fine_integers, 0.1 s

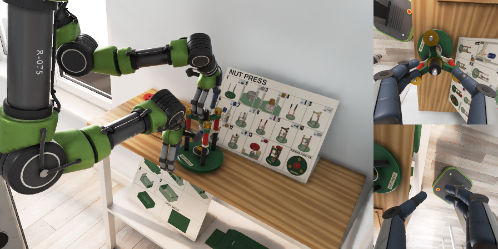R 372 -107 129, 0 0 -100, -74 -67 0, 35, tips 0 -26 145, 12 25 146, -12 25 146. L 555 -7 211, 0 0 -100, 93 36 0, 64, tips 0 42 146, 12 -40 146, -12 -39 147. Base. Camera -32 -770 770, 47 69 -55, 85 -52 7
37161,-10695,12859,28694,-12768,-59,3470,0,-2636,14480,1151,2550,14624,-1151,2538,14645,55522,-696,21112,17702,25928,-12,6419,0,4158,14561,1151,-4001,14644,-1152,-3940,14651,0,0,0

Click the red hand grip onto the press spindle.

37172,-10709,12864,28693,-12767,-56,3503,0,-2716,14471,1151,2607,14629,-1151,2493,14637,55459,481,24037,17595,26015,-14,6469,0,4227,14561,1152,-3990,14651,-1151,-3979,14653,3,1,-2
